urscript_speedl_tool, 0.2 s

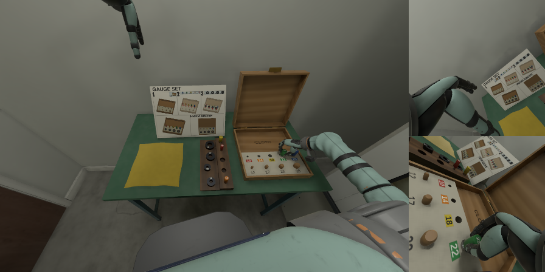R 414 595 396, 0 100 0, -60 0 80, 14, tips 13 24 104, 18 50 105, 2 52 105. L -162 113 383, 0 100 0, 24 0 -97, 81, tips 13 10 103, 18 -89 104, 3 -90 105. Base. Head -14 49. Camera 657, 0 76 65, 100 0 0

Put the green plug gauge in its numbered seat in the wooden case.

speedl(in_tool([0.000, 0.000, 0.005, 0.00, 0.00, 0.00]), a=5) # right
rq_move(209) # right
set_thumb([0.000, -0.067, 0.020]) # right
set_index([0.005, 0.045, 0.015]) # right
set_middle([-0.005, 0.030, 0.010]) # right
speedl(in_tool([0.000, 0.000, 0.000, 0.00, 0.00, 0.00]), a=5) # left
rq_move(0) # left
set_thumb([0.000, 0.000, 0.000]) # left
set_index([0.000, 0.000, 0.000]) # left
set_middle([0.000, 0.000, 0.000]) # left
set_base([0.000, 0.000, 0.00])
set_head([0.00, 0.00])
